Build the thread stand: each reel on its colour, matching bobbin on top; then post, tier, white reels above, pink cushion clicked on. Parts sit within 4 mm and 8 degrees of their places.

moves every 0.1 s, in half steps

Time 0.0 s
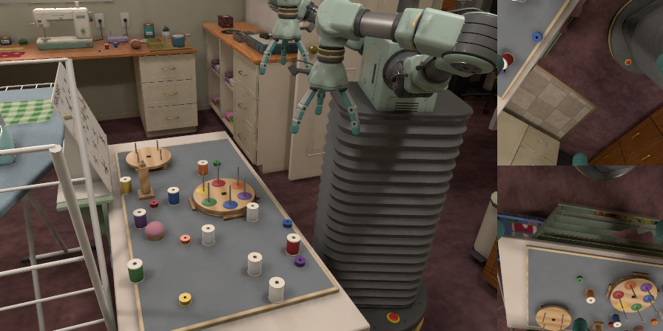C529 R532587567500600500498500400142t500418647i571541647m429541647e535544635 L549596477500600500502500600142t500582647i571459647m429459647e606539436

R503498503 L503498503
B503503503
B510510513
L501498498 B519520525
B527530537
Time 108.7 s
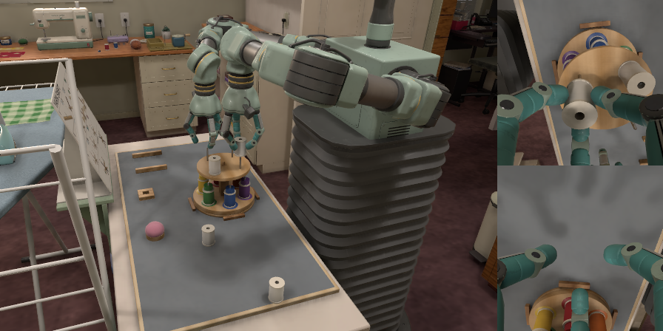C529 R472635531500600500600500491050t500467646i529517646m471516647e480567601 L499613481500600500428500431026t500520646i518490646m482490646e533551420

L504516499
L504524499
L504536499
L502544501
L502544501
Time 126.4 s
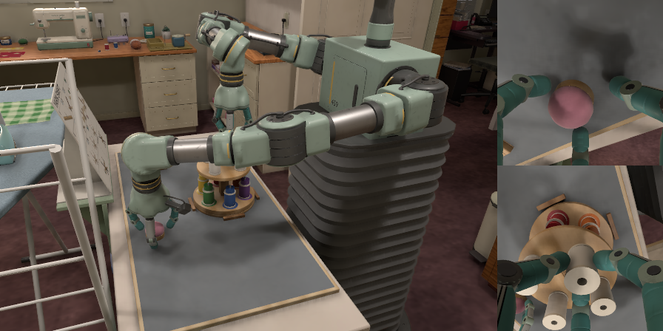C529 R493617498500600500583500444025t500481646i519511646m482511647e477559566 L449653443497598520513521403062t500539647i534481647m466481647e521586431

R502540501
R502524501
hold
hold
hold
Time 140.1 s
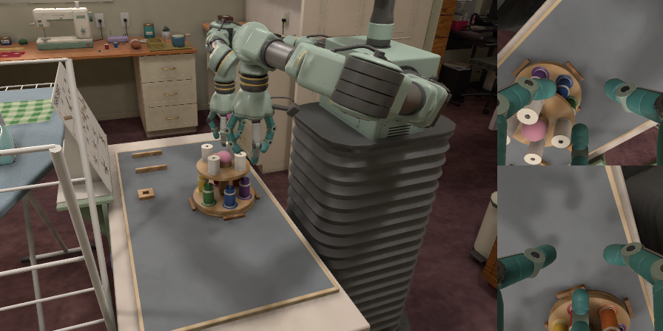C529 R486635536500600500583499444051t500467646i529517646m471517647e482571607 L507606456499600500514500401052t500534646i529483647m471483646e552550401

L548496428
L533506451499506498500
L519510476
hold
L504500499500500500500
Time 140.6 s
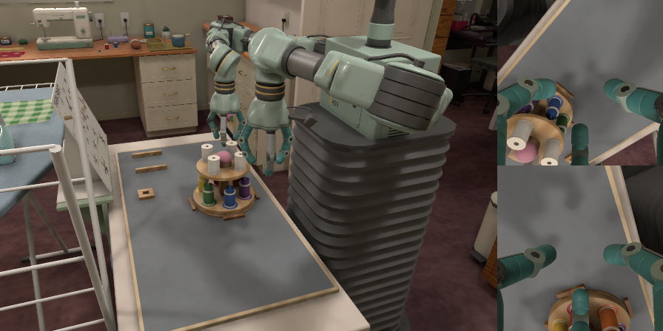C529 R487635536500600500583500444051t500467646i529517646m471517647e482571607 L514607445500600500509500400052t500534646i529483647m471483646e562551394

L502498501
hold
hold
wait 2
L501498504
hold
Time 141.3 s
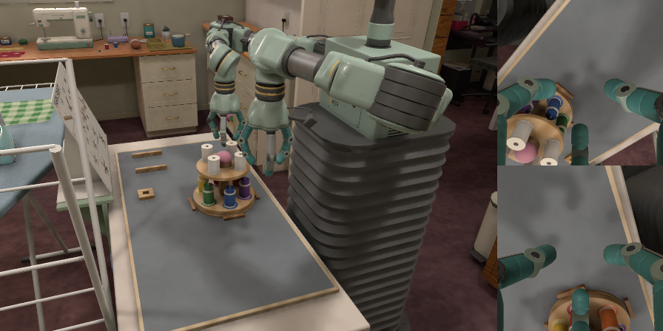C529 R486635536500600500583500444051t500467646i529517646m471517647e482571607 L514607445500600500509500400052t500534646i529483647m471483646e562551394

hold
hold
hold
hold
hold
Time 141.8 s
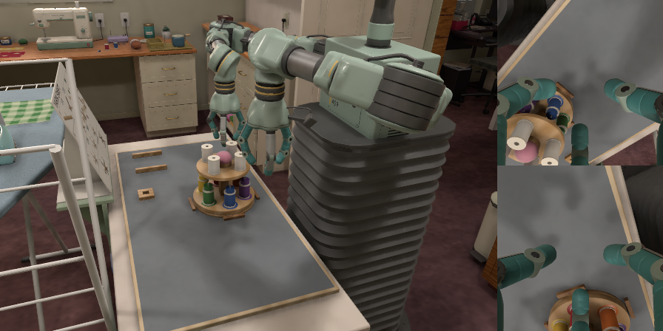C529 R487635536500600500583500444051t500467646i529517646m471517647e482571607 L514607446500600500509500400052t500534646i529483647m471483646e562551394

hold
hold
hold
hold
hold
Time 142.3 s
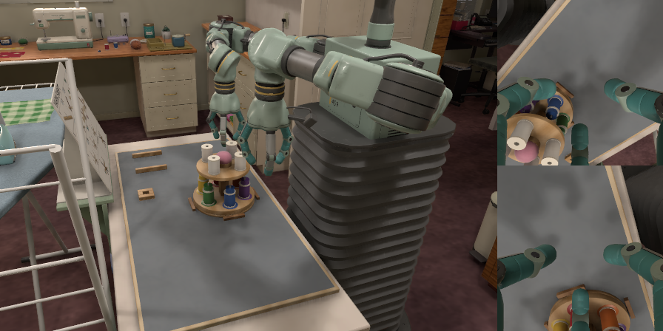C529 R486635536500600500583500444051t500467646i529517646m471517647e482571607 L514607446500600500509500400052t500534646i529483647m471483646e562551394

done
